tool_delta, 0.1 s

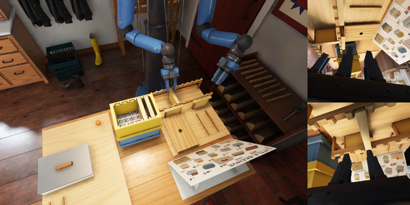R 133 742 599, 17 84 -52, 96 -2 27, 35. L 367 636 572, -43 78 -46, 33 -34 -88, 27. Base. Camera 921, 3 83 55, 100 -4 0

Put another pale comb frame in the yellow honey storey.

R509518528497506493500 L501500500500500500500
